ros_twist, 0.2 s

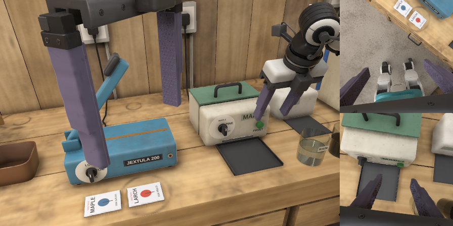R 303 -470 130, 26 -26 -93, -71 -71 0, 66. L 372 -34 326, 0 0 -100, 0 -100 0, 128. Camera 200 161 482, 48 -72 -50, -85 -53 -5

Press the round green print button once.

right_twist: {linear: {x: -0.001, y: 0.010, z: 0.101}, angular: {x: 0.08, y: 0.05, z: 0.00}}
right_gripper: {position: 0.090}
left_twist: {linear: {x: 0.000, y: 0.000, z: 0.000}, angular: {x: 0.00, y: 0.00, z: 0.00}}
left_gripper: {position: 0.128}
